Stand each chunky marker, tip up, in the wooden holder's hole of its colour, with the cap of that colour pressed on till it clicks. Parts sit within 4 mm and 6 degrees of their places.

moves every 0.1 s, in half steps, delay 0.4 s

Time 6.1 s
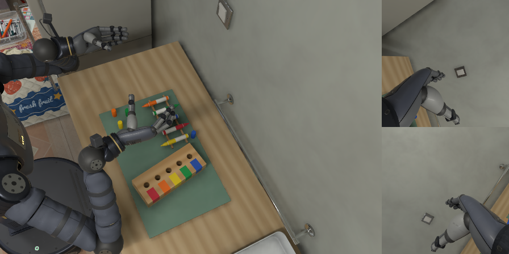C562 R488710375523488597597503477096t515488623i521606624m504606625r487607622l472604602e460782290 L456716436596484475471471409096t515512623i521394624m504394625r487393622l472396602e397786464

hold
R500496500 L500496500
R500486500e500486500 L500486500e500486500
R500472500e498470500 L500472500e498470500
R498458500e500460500 L498458500e500460500
R498450500e506452503 L498450500e506452499
R500450500e505452505 L500450500e508452499
R500458500e502458502 L500458500e502458498
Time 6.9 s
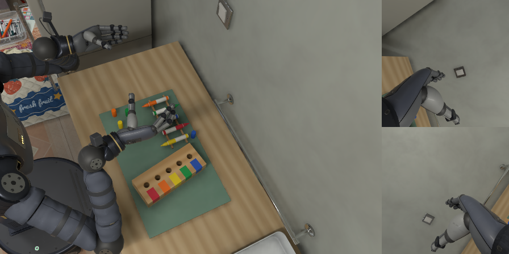C562 R488708375523488597597504477096t515488623i521606624m504606625r487607622l472604602e460781291 L456713436596484475471471409096t515512623i521394624m504394625r487393622l472396602e398784464

R500462500e498462500 L500462500e498462500
R498458500e500458500 L498458500e500458500
R498458500e500458500 L498458500e500458500
R500460500e500460500 L500460500e500460500
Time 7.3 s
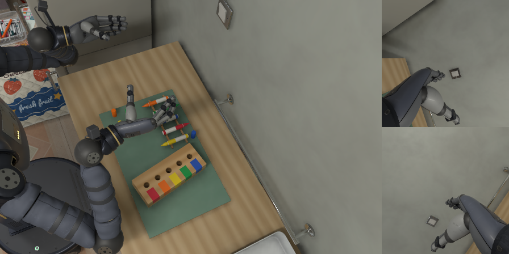C562 R488697375523488597597503477096t515488623i521606624m504606625r487607622l472604602e461771291 L456703436596484475471471409096t515512623i521394624m504394625r487393622l472396602e399774463

R500462500e500462500 L500462500e500462500
R500464500e498464500 L500464500e498464500
R500464500e498462498 L500464500e496464499
R500468500e495466495 L500468500e494468501
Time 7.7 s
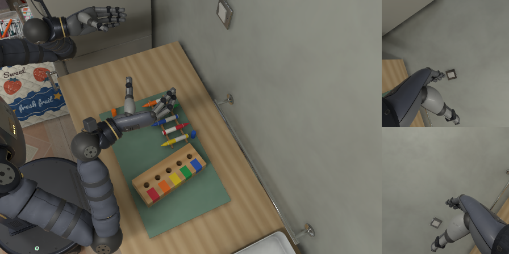C562 R488688375523488597597504477096t515488623i521606624m504606625r487607622l472604602e461762291 L456694436596484475471471409096t515512623i521394624m504394625r487393622l472396602e399765463

R500480500e493478495 L500480500e491478503
hold
hold
hold
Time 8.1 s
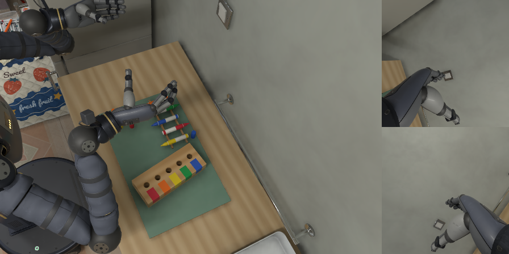C562 R488680375523488597597503477096t515488623i521606624m504606625r487607622l472604602e460753291 L456686436596484475471471409096t515512623i521394624m504394625r487393622l472396602e398756463

L500498500
R498498500
L498498500 B501500497
B503500486
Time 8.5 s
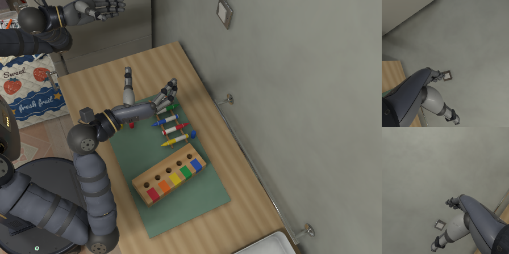C562 R488678375523488597597503477096t515488623i521606624m504606625r487607622l472604602e459751290 L456684436596484475471471409096t515512623i521394624m504394625r487393622l472396602e397754464

B507500469
B510500453
R505502495 L507500495 B513499442
R502500494 B514499437
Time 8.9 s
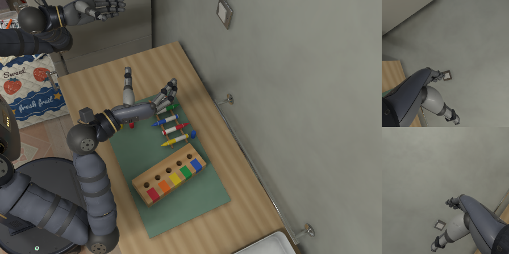C562 R488678374523488596597503477096t515488623i521606624m504606625r487607622l472604602e459751290 L457684436595484474471471409096t515512623i521394624m504394625r487393622l472396602e398754464

B513499438
B512499446
B509500458
B506500475
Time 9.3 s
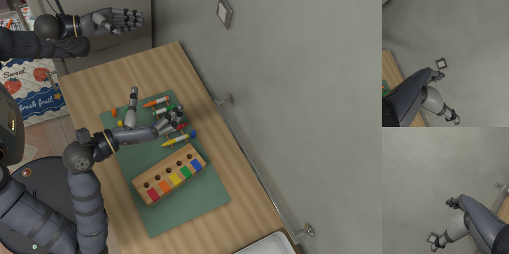C562 R494678355538488592593504462096t515488623i521606624m504606625r487607622l472604602e453751278 L472684420590484460457471414096t515512623i521394624m504394625r487393622l472396602e415754458

R499500504 L497500505
R499498506
hold
L498498502
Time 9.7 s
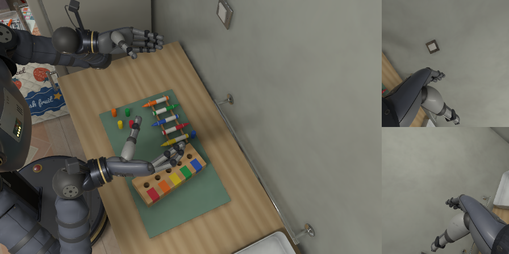C562 R496678334551488585586504449096t515488623i521606624m504606625r487607622l472604602e443751264 L484684403583484447445471422096t515512623i521394624m504394625r487393622l472396602e435754448

hold
hold
hold
hold
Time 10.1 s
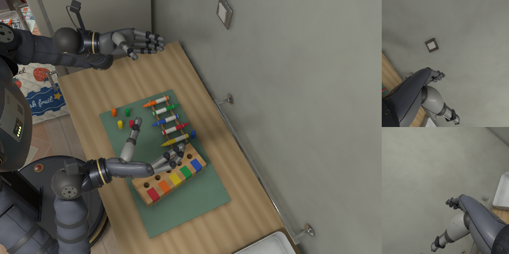C562 R496678335552488585586503448096t515488623i521606624m504606625r487607622l472604602e442751263 L484684403583484447444471422096t515512623i521394624m504394625r487393622l472396602e437754447

hold
Li499500500m500510500r500504501
Li497500500m500534493r500524499l501512505
Li495500500m501555471r501558481l505543504
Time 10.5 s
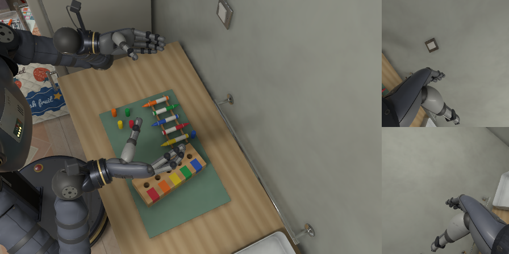C562 R496678334552488585586504448096t515488623i521606624m504606625r487607622l472604602e443751263 L484684403583484447445471422096t515512623i521394624m504394625r487393622l472396602e437754447

Li495500500m502549457r502560455l507563481
Lm502527461r502538451l505550456
Lr502511467l503523458
Lm500502493l501502477
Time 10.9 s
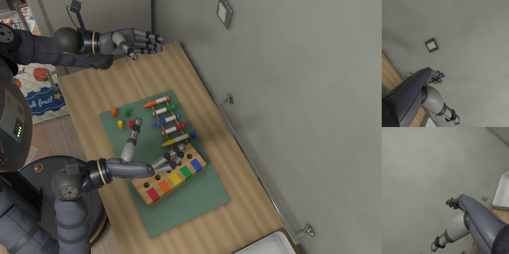C562 R496678334552488585586504448096t515488623i521606624m504606625r487607622l472604602e443751263 L484684403583484447445471422091t515512623i519394624m504417622r487409622l473403606e437754447

Lm500500495l500499491
Lm500500496r500500498l500499496
Lr500499496l500499497
hold
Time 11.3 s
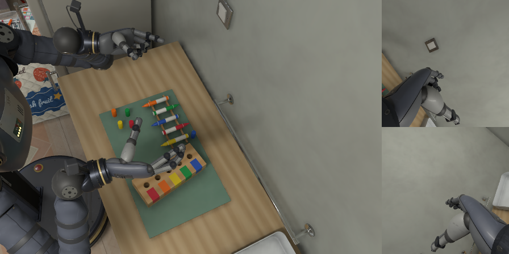C562 R496678334552488585586503448096t515488623i521606624m504606625r487607622l472604602e442751263 L484684403583484447445471422072t515512623i515395624m506456579r490460571l479462566e437754447

Rm500499500 Lr500500498
Ri498500500m500485500r500492501l500499501 Lr500500499
Ri496500500m500453485r500462496l502480507
Ri495500500m501445465r502437471l505448498
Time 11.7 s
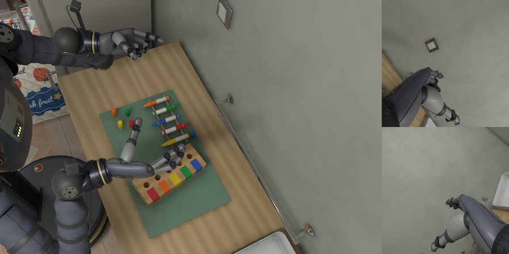C562 R496678334552488585586503448096t515488623i521606624m504606625r487607622l472604602e442751263 L484684403583484447445471422072t515512623i515395624m506456574r490460568l479461560e437754447

Rm502458453r502446450l507437471
Ri498500500m502482464r502473451l505458452
Rr501495472l502486464
Rl500500482
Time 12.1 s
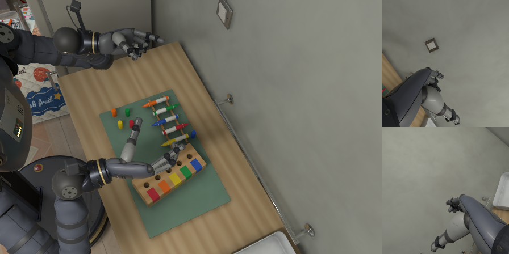C562 R496678334552488585586503448086t515488623i518605624m504573619r487581621l473592607e443751263 L484684403583484447445471422072t515512623i515395624m506456574r490460566l479461560e437754447

Rr500500497l500501495
Rm500500499l500501497
hold
R500506502498498500500t500505501i500496501l501500499 L500504500504500501500t500495502i500510502
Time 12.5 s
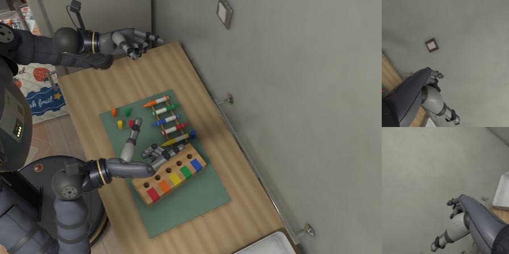C562 R496678334552488585586503448072t515488623i516605624m506544575r490540568l478538564e443751263 L484684403583484447445471422072t515512623i515395624m506456574r490460566l479461560e437754447

R502528512494490503500t500512501i500489501l501500499 L506522499519504505500t500488502i500517502
R506554523491482505500t500512501i500489501 L512542496536508509500t500489501i500516501
R505576532489476506500t500513500i500486500 L516560496551514512500t500488500i500511500e467504562
R499594533489470506500t500512500i500487500 L516572498559518515500t500491500i500511500e459498573
R490610530492466503500t500513500i500487500 L512586500567522516500t500489500i500512500e450496579
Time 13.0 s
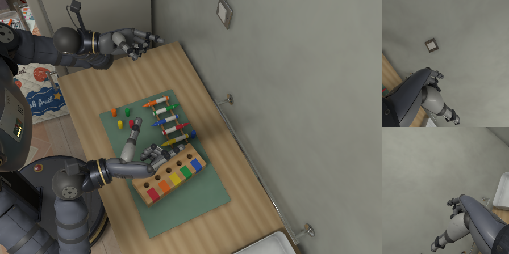C562 R496679335551489585586503449070t515489623i516604624m506544574r490540566l478539560e442751263 L484684403583485447445472422070t515511623i515397624m506456574r490460566l479461560e437754447

R481618523496466501500t500513500i500487500 L506592499573526513500t500489500i500511500e444492580
R477616508504472497500t500512500i500488500 L500594500571528511500t500490500i500511500e443486576
R480610491510482496500t500510500i500489500 L496592503569530512500t500490500i500506500
R498608472510502496500t500508500i500496500 L493590505566532510500t500491500i500505500
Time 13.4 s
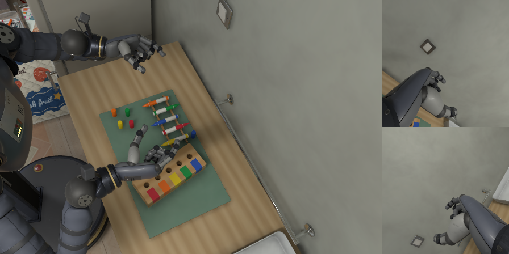C562 R496695341535497594593504465045t515505624i516587625m506544574r490540566l479539560e433758259 L487698402578513439439495421046t515496625i515416626m506456574r490460566l479461560e430754459

R516606459506518499500t500502500i500497500 L489590508564534506500t500495500i500502500
R523606454504524499500t500503500i499499500 L487588510561536503500t501485497i502519495m500500499r500500499l500500499
R523608454504526499500t500506499i500492499r500501499 L484582513559536501500t500497500i500501500m500500501r499500500l501500500e453470546
R523608452504526499500t502523493i503476492m500500497r500501498l500500498 L480580515559538499500t501484496i502513496m500500499r500500499l500500499e454468542
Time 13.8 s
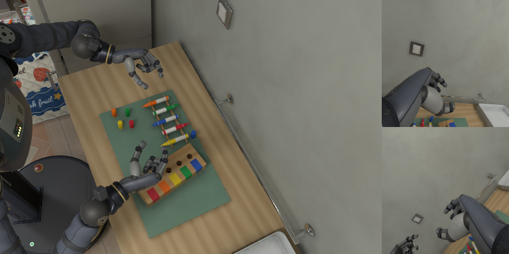C562 R491721344516495599599503485023t515520624i516572625m506544574r490540566l479539560e412764250 L487720402562553442423527442026t515484625i515429626m506457574r490460566l479461560e418752476

R523604454504526499500t501509498i501491498m500500499r500501500l500500499 L478578516556538497500t499503501i498491502m500500501r500500501l500500501e457472535
R522598458504524499500t500494502i499508502m500500501r500500501l500500501 L478574516554538494500i499493501
R518586463504522499500t499486504 L478570518551538492500
R514562472502516500500 L479570521551540490500
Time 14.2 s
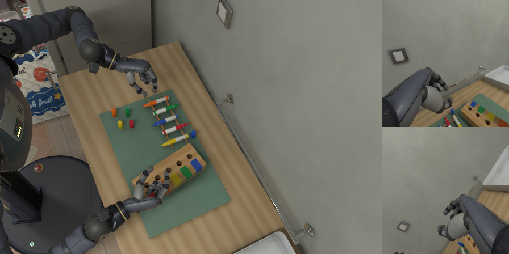C562 R496744333531491595595503469016t515525624i515568625m506544574r490540566l479539560e394775255 L484741405547579460412543482008t516472623i516441623m506457574r490460566l479461559e407747486

R510538484500510500500 L482570527551538488500
R505518493l501500500 L501578534543532487500
R502506498 L520588539535528489500
L529594544534526487500
